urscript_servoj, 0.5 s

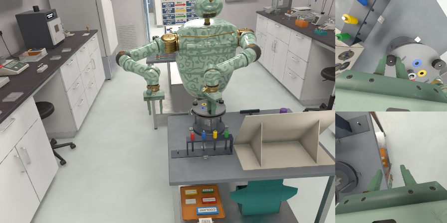R joints 80 69 -79 111 102 -93 71, 480 -349 146, 20 0 -98, 0 -100 0, 50. L joints 98 -5 -99 59 124 -98 30, 535 -55 157, 1 0 -100, -90 -44 -1, 25. Torso joints 310. Base. Camera 1685 -284 821, -87 0 -49, 4 100 -7
servoj([1.3994, 1.1977, -1.3848, 1.9460, 1.7742, -1.6265, 1.2446]) # right
rq_move(139) # right
servoj([1.7105, -0.0831, -1.7339, 1.0297, 2.1678, -1.7135, 0.5153]) # left
rq_move(197) # left
set_torso([0.310])
set_base([0.000, 0.000, 0.0000])

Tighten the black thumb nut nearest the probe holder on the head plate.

servoj([1.4412, 0.9966, -1.3854, 1.8458, 1.7367, -1.6733, 1.3556]) # right
rq_move(167) # right
servoj([1.7514, -0.0656, -1.7176, 1.0571, 2.2111, -1.7544, 0.5360]) # left
rq_move(139) # left
set_base([0.000, 0.000, -0.0003])
